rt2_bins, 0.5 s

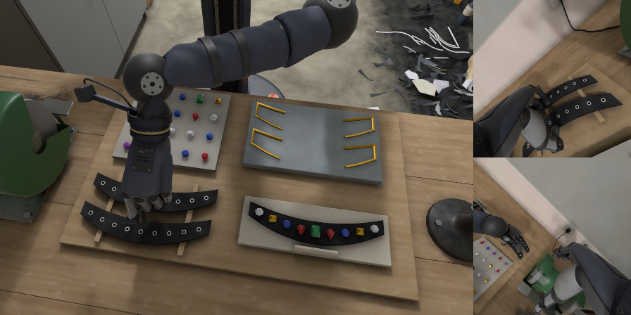R 451 -293 343, 0 0 -100, 100 0 0, 96, tips 15 -12 123, 21 106 124, 4 106 125, -13 107 122, -28 104 102. L 634 -124 41, 0 0 -100, -99 16 0, 30, tips 16 -16 107, 16 -78 108, 6 -43 74, -10 -40 66, -22 -39 59. Camera 863 32 585, -50 0 -87, 0 100 0

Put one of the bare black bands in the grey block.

0 128 128 128 128 128 128 0 128 128 128 128 128 128 128 128 128 128 128 128 128 128 128 129 126 114 128 128 126 175 128 128 128 128 128 128 128 128 128 128 128 128 128 128 128
